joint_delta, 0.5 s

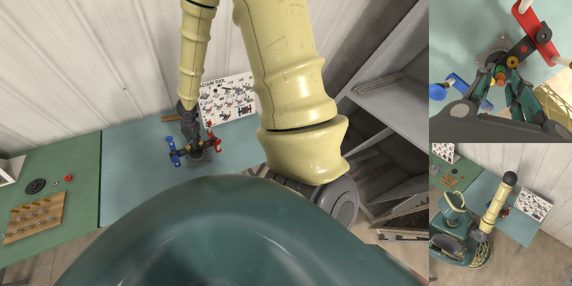R joints 135 8 10 130 113 14 -43, 542 -181 168, 0 0 -100, -94 -35 0, 32. Torso joints 833. Base. Head -33 57. Camera 109 -39 808, 46 -30 -84, -54 -84 0

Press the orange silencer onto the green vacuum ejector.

R561578548515542606447543 B500500500 E500500
